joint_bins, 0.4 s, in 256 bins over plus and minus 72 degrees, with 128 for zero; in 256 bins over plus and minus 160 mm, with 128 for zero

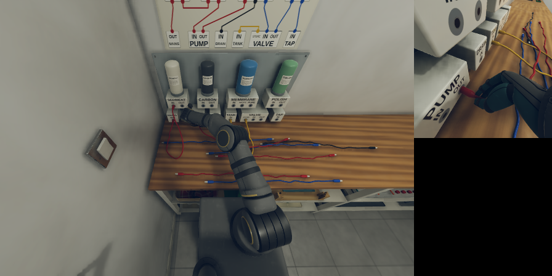R joints -13 67 32 56 111 -63 -16, 638 209 880, 52 29 -80, 0 -94 -34, 2, tips 13 32 104, 19 47 105, 5 46 105. Torso joints 572. Base. Head 0 52. Camera 12 159 1537, 62 0 -79, 0 -100 0

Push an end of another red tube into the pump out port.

127 131 128 123 128 127 125 0 128 129 128 128 127 127 128 127 127 128 128 128 128 128 128
